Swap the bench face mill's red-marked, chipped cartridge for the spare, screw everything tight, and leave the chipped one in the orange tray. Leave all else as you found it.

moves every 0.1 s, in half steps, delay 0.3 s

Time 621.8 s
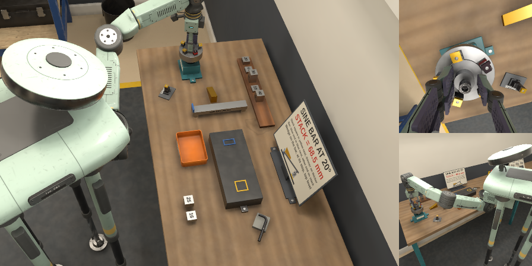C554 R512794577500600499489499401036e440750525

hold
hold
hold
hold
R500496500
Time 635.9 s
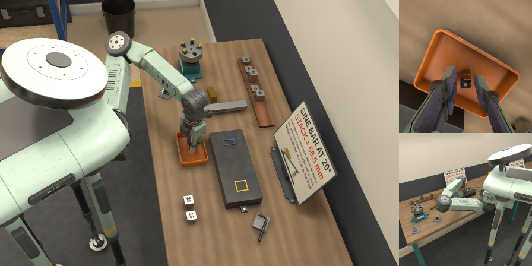C554 R516818470500600500435500576027e449760530

R467448581500484500500e423512498
R458484606500480502500e407530499
R454500618500478502500e393510482
R454502620502478500500e397502473
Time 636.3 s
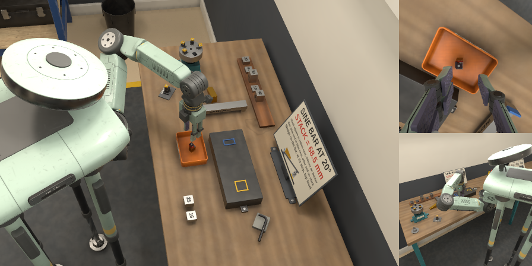C554 R513801477501600500431501573047e437758529

R452500615502478500500e414504472
R454500618502478502500e423492467
R454502620502478502500e436492470
R454502618502478500500
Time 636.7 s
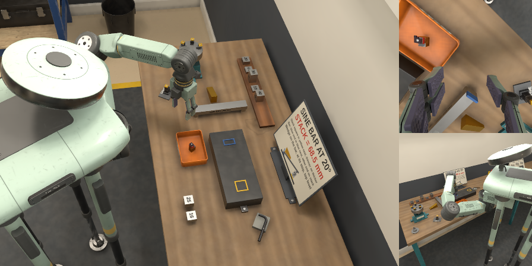C554 R503800501501600500421501561064e417761525

R455502614502478500500
R458506604502480500500
R467510579502486500500
R481510549502492500500e489496492
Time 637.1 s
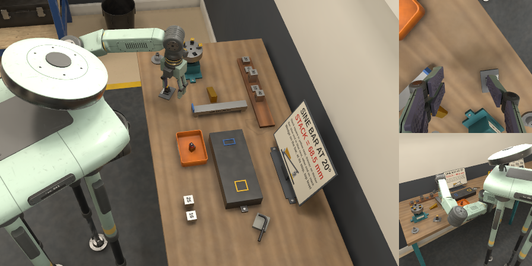C554 R494800526500600499412500547064e406761520

R492508523e494486491
R497502506502498500500
R500500500
hold
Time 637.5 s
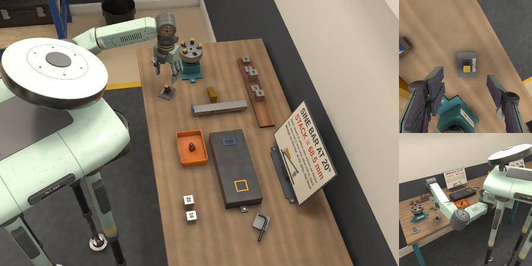C554 R488802541500600499408500539064e403761518

R502512500500500500461
R504542499
R504566499500498500500
R504566499
